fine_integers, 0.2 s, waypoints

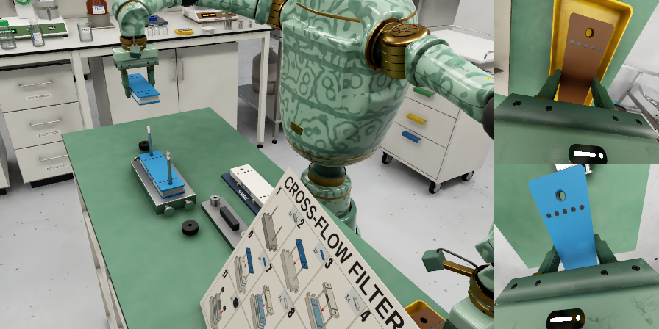R 538 -232 173, -1 1 -100, 100 -1 -1, 58. L 357 710 63, -1 0 -100, -100 -2 1, 56. Base. Camera 818 851 591, -44 -74 -52, -87 49 3
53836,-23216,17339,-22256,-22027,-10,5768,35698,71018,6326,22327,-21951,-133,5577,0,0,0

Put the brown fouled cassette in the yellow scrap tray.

53816,-23222,17428,-22256,-22027,-10,4755,35648,71066,4744,22336,-21969,-135,4565,12,11,0
